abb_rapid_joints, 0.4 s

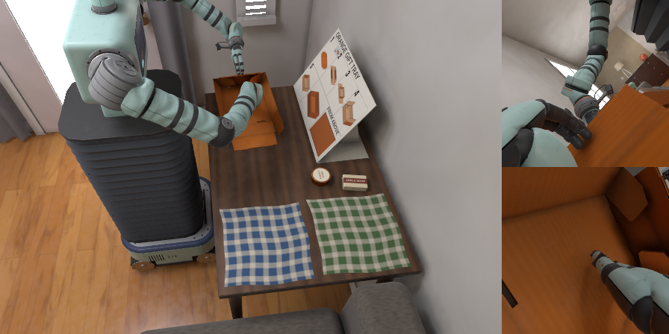R joints 54 15 -74 72 72 -52 -22, 431 70 2, 25 -10 -96, -10 99 -13, 25, tips 46 87 62, 23 121 81, 4 129 86. L joints 33 62 -65 71 -32 80 29, 390 256 75, 5 -67 -74, -6 73 -68, 50, tips 13 -8 105, 18 -71 105, 3 -70 105. Torso joints 298. Base. Camera 290 -987 1063, 7 60 -79, 99 -13 -1
T_ROB_R: MoveAbsJ [54.4,15.2,-73.6,72.3,72.1,-51.6,-22.5], vmax, fine, tool0;
T_ROB_R: g_MoveTo 25.1;
T_ROB_R: Set_thumb [46.4,87.2,62.0];
T_ROB_R: Set_index [22.6,120.9,81.2];
T_ROB_R: Set_middle [3.7,128.9,85.6];
T_ROB_L: MoveAbsJ [33.1,61.8,-65.2,70.5,-32.2,79.9,29.5], vmax, fine, tool0;
T_ROB_L: g_MoveTo 49.8;
T_ROB_L: Set_thumb [12.7,-8.2,104.6];
T_ROB_L: Set_index [17.9,-70.9,105.2];
T_ROB_L: Set_middle [3.4,-70.3,105.3];
Set_torso [297.8];
Set_base [0.0,0.0,0.0];

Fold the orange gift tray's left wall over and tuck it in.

T_ROB_R: MoveAbsJ [55.2,13.8,-74.7,70.3,71.8,-53.8,-21.3], vmax, fine, tool0;
T_ROB_R: g_MoveTo 10.0;
T_ROB_R: Set_thumb [46.5,87.1,62.0];
T_ROB_R: Set_index [23.6,116.3,85.8];
T_ROB_R: Set_middle [10.6,114.7,97.8];
T_ROB_L: MoveAbsJ [29.9,57.1,-62.6,60.4,-30.8,94.9,18.7], vmax, fine, tool0;
T_ROB_L: g_MoveTo 49.6;
T_ROB_L: Set_thumb [12.8,-8.3,104.6];
T_ROB_L: Set_index [17.9,-71.5,105.2];
T_ROB_L: Set_middle [3.5,-70.2,106.0];
Set_base [-0.1,0.0,0.0];
